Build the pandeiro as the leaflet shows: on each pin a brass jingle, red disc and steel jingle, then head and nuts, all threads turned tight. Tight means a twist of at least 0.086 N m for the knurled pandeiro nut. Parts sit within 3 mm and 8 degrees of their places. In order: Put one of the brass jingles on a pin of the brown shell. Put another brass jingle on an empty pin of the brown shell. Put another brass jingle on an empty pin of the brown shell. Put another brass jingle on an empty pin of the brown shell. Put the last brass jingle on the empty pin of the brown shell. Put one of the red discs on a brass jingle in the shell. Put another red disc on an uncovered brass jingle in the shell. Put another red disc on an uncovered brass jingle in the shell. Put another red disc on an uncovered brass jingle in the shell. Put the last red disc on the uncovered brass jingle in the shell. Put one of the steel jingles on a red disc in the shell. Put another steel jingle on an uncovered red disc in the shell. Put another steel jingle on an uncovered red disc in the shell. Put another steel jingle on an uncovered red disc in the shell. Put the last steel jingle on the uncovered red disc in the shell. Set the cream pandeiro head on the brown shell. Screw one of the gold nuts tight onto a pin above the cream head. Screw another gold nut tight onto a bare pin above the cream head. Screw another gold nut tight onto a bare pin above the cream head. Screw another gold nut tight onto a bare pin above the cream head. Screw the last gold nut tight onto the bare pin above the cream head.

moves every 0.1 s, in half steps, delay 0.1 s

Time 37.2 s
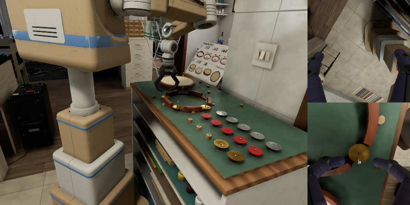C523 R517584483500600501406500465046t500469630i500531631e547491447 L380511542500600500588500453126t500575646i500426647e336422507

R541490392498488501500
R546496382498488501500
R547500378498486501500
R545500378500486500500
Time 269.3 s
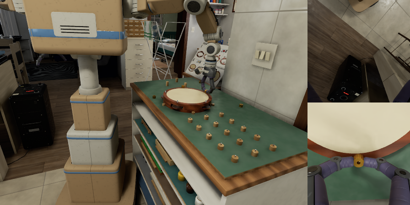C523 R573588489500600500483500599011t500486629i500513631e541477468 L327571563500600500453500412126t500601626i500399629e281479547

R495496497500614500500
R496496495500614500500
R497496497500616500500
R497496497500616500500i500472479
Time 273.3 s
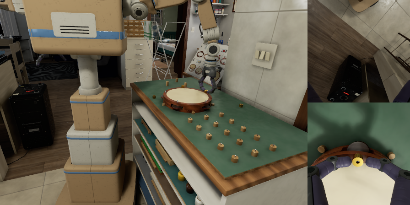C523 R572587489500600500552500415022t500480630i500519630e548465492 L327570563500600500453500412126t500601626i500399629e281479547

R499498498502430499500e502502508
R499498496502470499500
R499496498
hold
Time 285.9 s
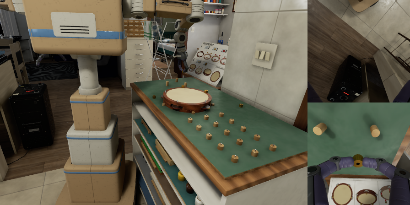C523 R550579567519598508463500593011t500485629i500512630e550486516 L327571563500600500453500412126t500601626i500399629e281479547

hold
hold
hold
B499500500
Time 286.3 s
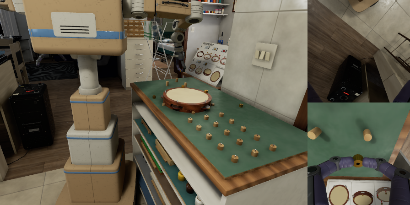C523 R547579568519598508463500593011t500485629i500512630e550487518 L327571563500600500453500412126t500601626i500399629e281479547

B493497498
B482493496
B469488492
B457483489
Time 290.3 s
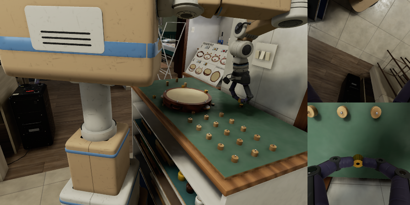C523 R595579439520598503460505591011t500485629i500512630e592488390 L380571470500600500438500421126t500601626i500399629e333479463

R437496533475394499500
R439496533475394499500e487500570
R437498533473392502500e483488578
R439496533475394501500e480468581
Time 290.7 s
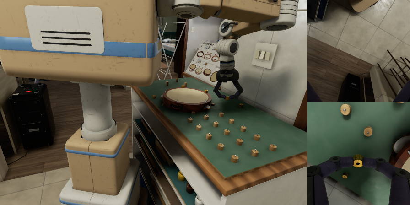C523 R583579446519598501410517539011t500485629i500512630e591490402 L380571470500600500438500421126t500601626i500399629e333479463

R439496533476394503500e472464583
R441496532476394503500e467468581
R439498533474392504500e461476580
R441498532476392505500e457486573
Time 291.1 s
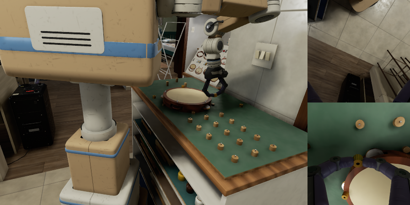C523 R570579454518598497412515455011t500485629i500512630e584483422 L380571470500600500438500421126t500601626i500399629e333479463

R439496533477390507500
R438498531477392507500
R438498531477392507500
R439498533478392509500
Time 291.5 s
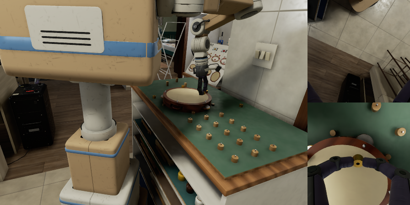C523 R559579460518598495460502408011t500485629i500512630e577481432 L380571470500600500438500421126t500601626i500399629e333479463

R439498535478392511500e443492554
R441498532478394511500e439486554
R441496532480394510500e437492548
R439496533481390512500e434492546
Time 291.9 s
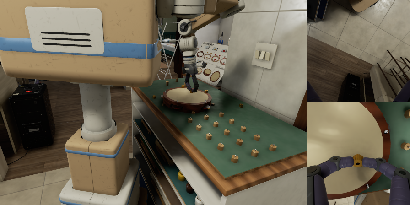C523 R545579468516598491543485411011t500485629i500512630e563479446 L380570470500600500438500421126t500601626i500399629e333478463

R440500530479392513500i500483488e435500540
R441494532479394513500e436496538
R442500530479392513500
R441494534482392516500
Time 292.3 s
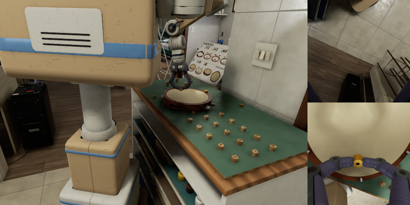C523 R533579475516598488593481468011t500485629i500512630e550478454 L380571470500600500438500421126t500601626i500399629e333478463

R441500532480392516500
R443498532482396516500
R448498528484404515500
R462498520489426512500
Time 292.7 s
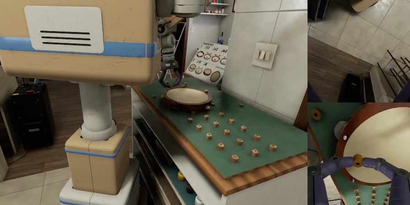C523 R520579482515598486590493542011t500485629i500512630e535477458 L380571470500600500438500421126t500601626i500399629e333479463

R477496513492450509500
R489496505495476504500
hold
hold
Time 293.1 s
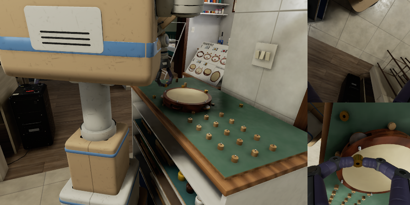C523 R515579485514598485574500568011t500485629i500512630e530477459 L380571470500600500438500421126t500601626i500399629e333479463

hold
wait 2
R505498494
hold
hold
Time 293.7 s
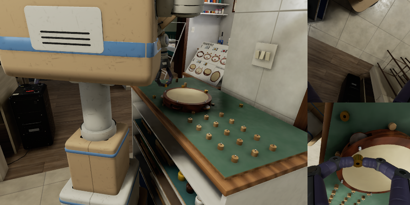C523 R516579485515598485574500568011t500485629i500512630e530477459 L380571470501600500438500421126t500601626i500399629e333479463

hold
R504512501500498500500
R506524505
R505524503
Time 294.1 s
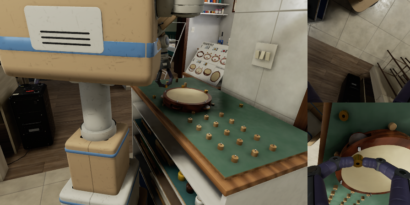C523 R516581485515598485573500568011t500485629i500512630e530478459 L380571470500600500438500421126t500601626i500399629e333479463

R502516499
R501508498
R501504496
R503502495
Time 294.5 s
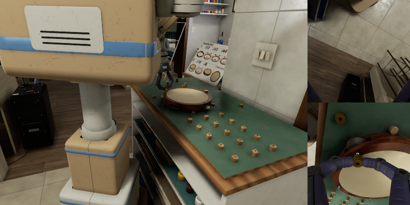C523 R516585486515598485573500568011t500485629i500512630e529481460 L380571470500600500438500421126t500601626i500399629e333479463

R501502498
R501504498
R501506498
R503506495
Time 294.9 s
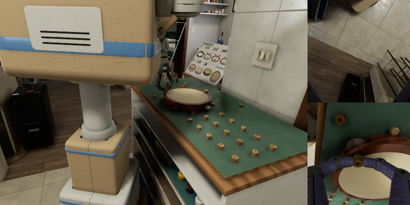C523 R516586486515598485573500568011t500485630i500512630e528482460 L380571470500600500438500421126t500601626i500399629e333479463

R503504495
hold
hold
Rt500508496i500485490
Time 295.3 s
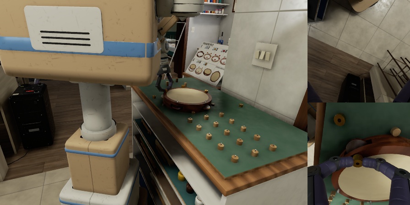C523 R516587486515598485573500568012t500484630i500512630e528483460 L380571470500600500438500421126t500601626i500399629e333479463

Rt500503498i500493496
Rt500499500i500501500
Rt500497500i500503500
Rt500496500i500504500
hold
R501498498t500499500i500503500
Ri500503500
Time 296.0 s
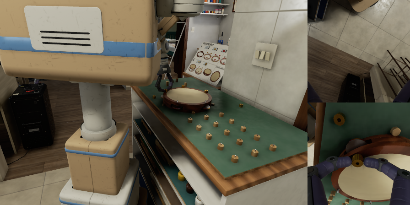C523 R516587486515598485573500568020t500480630i500516630e528483460 L380571470500600500438500421126t500601626i500399629e333479463

hold
R503500495508500506500i500502501
R503500495515500516500
R503500495521500521500
R503500495521500521500
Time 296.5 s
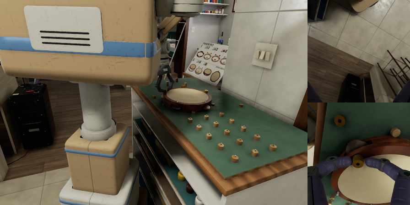C523 R516587486510599490573500568022t500480630i500519630e534482459 L380571470501600500438500421126t500601626i500399629e333479463

R501500496515500516500
hold
hold
hold
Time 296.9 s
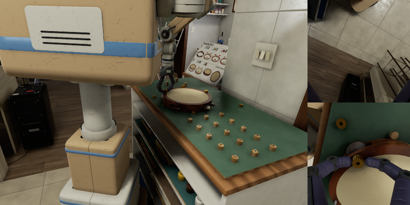C523 R516588486500600500573500568022t500480630i500519631e545481456 L380571470500600500438500421126t500601626i500399629e333479463

R499496496500502500500t500504500i500496500
R499496496501506498500t500505500i500495500
R499496496501510498500t500505500i500495500
R501496498500518500500i500495500
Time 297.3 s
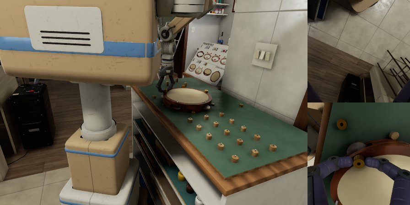C523 R516588486500600500574500567016t500483630i500516631e545481456 L380571470500600500438500421126t500601626i500399629e333479463

R501498498501552502500t500498500i500499499
R501498498500590500500t500504496i500488493
R501498496500610500500t500512492i500479486
R501498496500614500500t500517489i500474481
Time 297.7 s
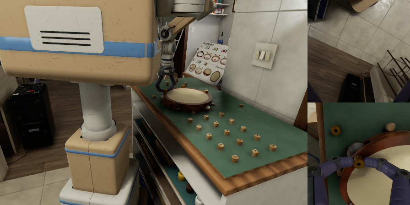C523 R516588486500600500596500528012t500485629i500514630e547484455 L380571470500600500438500421126t500601626i500399629e333479463

R499496496500614500500
R499496496500612500500t500517490i500473481
R499496496502614499500t500517489
R499496496502614499500
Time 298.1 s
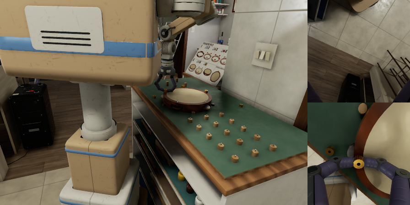C523 R516588486500600500592500460011t500486629i500514630e548488454 L380571470500600500438500421126t500601626i500399629e333479463

R499498498501614502500i500472480
R499498498501616502500
R499498498502614499500e501518496
R499498498502612499500
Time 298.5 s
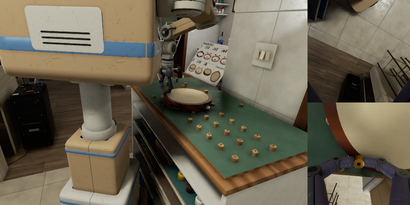C523 R516588486500600500534500406011t500486629i500514631e550493453 L380571470500600500438500421126t500601626i500399629e333479463

R499498498500614500500
R499498498501614502500e498506501
R499498498502614499500
R499496498502614499500e495498504
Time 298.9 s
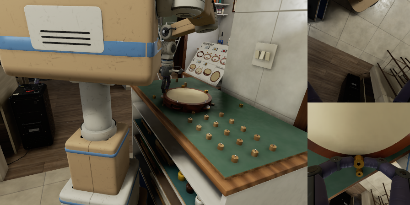C523 R516588486500600500457500410011t500486629i500514631e550495452 L380571470500600500438500421126t500601626i500399629e333479463

R499496498500614500500
R499498498501614502500e497496503
R501498498500614500500
R501498498500614500500e495494504
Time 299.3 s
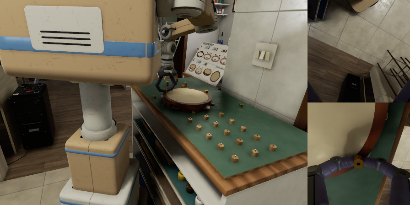C523 R516588486500600500405500469011t500486629i500514631e551496452 L380571470500600500438500421126t500601626i500399629e333479463

R501498498500614500500
R501498498502612499500e498496501
R501498498500614500500
R501496498500616500500e496498501
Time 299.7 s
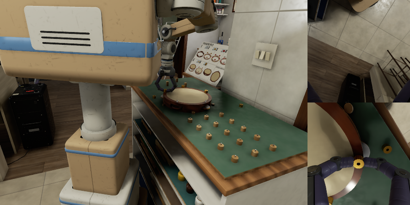C523 R516588486500600500411500546011t500486629i500514631e551495452 L380571470500600500438500421126t500601626i500399629e333479463

R501496496500616500500e498496501
R501498496500616500500e495494504
R501498496500614500500
R501496498500608500500
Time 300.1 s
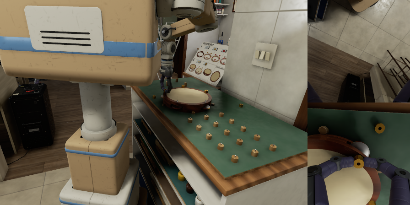C523 R516588486500600500482500598011t500486630i500514631e550495452 L380571470500600500438500421126t500601626i500399629e333479463

R503496497500570500500
hold
hold
hold
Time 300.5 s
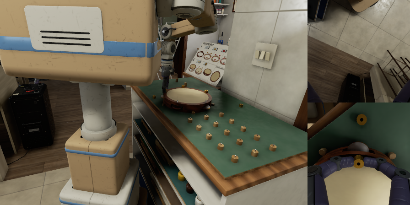C523 R516588486501600500523500597011t500486630i500514631e551497452 L380571470500600500438500421126t500601626i500399629e333479463

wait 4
Rt500509495i500484491
R501496498500490500500t500499500i500499500
R501496498500450500500t500498500i500502500
R501496498500410500500t500496500i500504500e495480506
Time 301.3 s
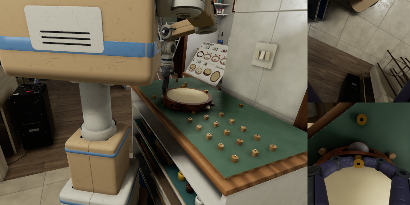C523 R516587486501600500516500599013t500484630i500514631e550497452 L380571470500600500438500421126t500601626i500399629e333479463

R501496496500390500500t500496500i500506500
R499496498500386500500t500496500i500505499
R499498498498382501500t500499500i500502499
R501498498498382501500e490476507
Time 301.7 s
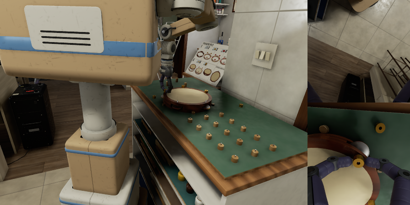C523 R516587486501600501452500588022t500480630i500519631e550493453 L380571470500600500438500421126t500601626i500399629e333479463

R501496498500380500500
R501496496500382500500
R501498496500382500500
R501498498500384500500e486476508
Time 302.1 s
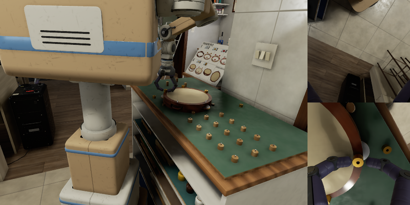C523 R516587486500600500403500524022t500480630i500519630e549489454 L380571470500600500438500421126t500601626i500399629e333478463

R501498498500382500500
R501496498500382500500
R501496498500384500500
R501498498500382500500
